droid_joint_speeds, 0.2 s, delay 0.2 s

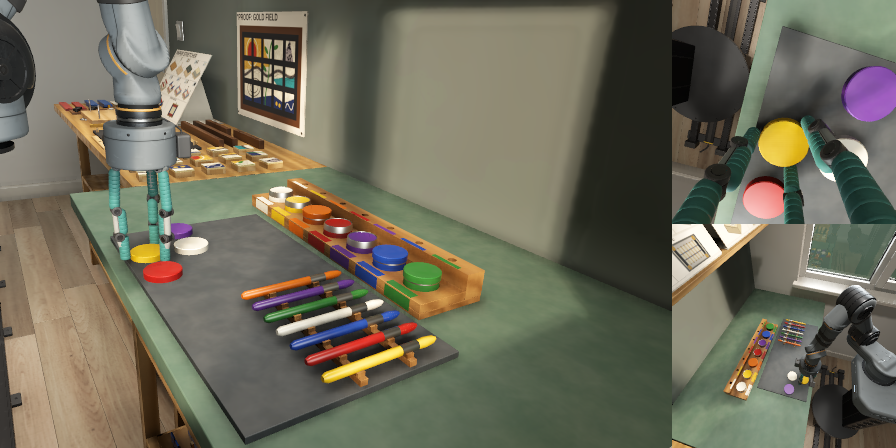R joints 45 -84 32 135 -2 15 65, 377 62 824, -1 1 -100, 52 86 0, 54. Torso joints 735. Base. Camera 183 -732 1158, 54 77 -34, 83 -56 5

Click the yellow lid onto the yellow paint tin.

[-0.19, 0.38, -0.13, -0.36, -0.18, 0.57, -0.30, 0.65, 0.000, 0.000, 0.000, 0.00]
